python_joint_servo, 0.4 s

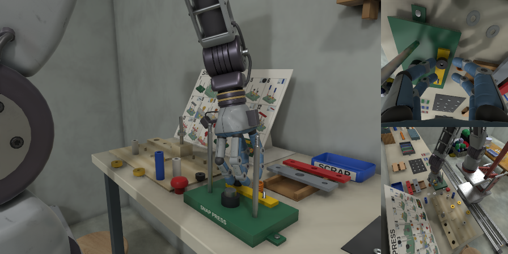R joints -14 25 123 -22 36 20, 729 52 874, 0 -23 -97, 98 22 -5, 31, tips 18 -23 146, 18 23 146, -18 23 147, -18 -23 147. Torso joints 374. Camera 325 -316 1104, 57 79 -22, 81 -59 -2
arm.servo_j([-0.248, 0.443, 2.155, -0.388, 0.636, 0.348])
arm.gripper.move(0.031)
arm.move_thumb(0.018, -0.023, 0.146)
arm.move_index(0.018, 0.023, 0.146)
arm.move_middle(-0.018, 0.023, 0.147)
arm.move_ring(-0.018, -0.023, 0.147)
torso.move(0.374)

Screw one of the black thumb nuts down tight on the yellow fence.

arm.servo_j([-0.214, 0.396, 2.259, -0.447, 0.411, -0.273])
arm.gripper.move(0.030)
arm.move_ring(-0.018, -0.023, 0.146)
